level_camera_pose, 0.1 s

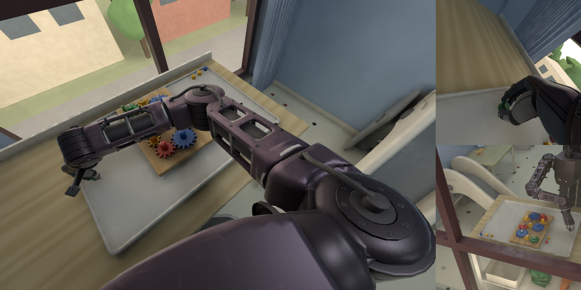R -365 453 167, 0 100 0, -99 0 17, 14, tips 13 26 104, 20 51 105, 5 52 105, -8 33 53, -18 33 48. Base. Camera 494, 0 86 52, 100 0 0
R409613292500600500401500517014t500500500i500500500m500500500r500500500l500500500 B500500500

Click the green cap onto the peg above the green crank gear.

R410606300500600500405500531000t500507499i499495499m500496499r500500498l500500498
